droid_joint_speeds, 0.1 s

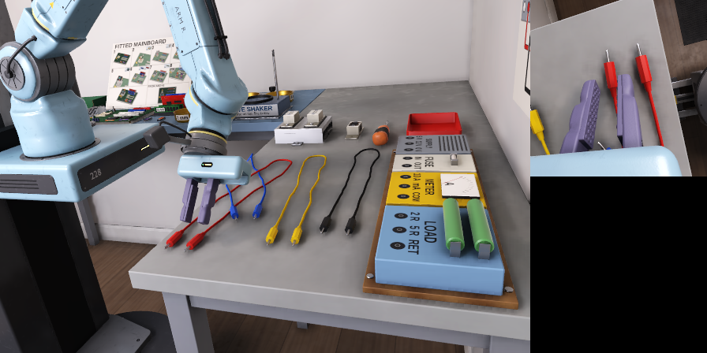R joints 3 49 -9 116 -84 40 -37, 496 -205 41, -5 -64 -76, -100 7 0, 19. Torso joints 540. Base. Camera 814 -680 296, -35 87 -35, 94 33 -12

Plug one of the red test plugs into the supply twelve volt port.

[0.02, 0.21, -0.05, -0.10, -0.11, -0.11, 0.19, 0.74, 0.000, 0.000, 0.000, 0.00]
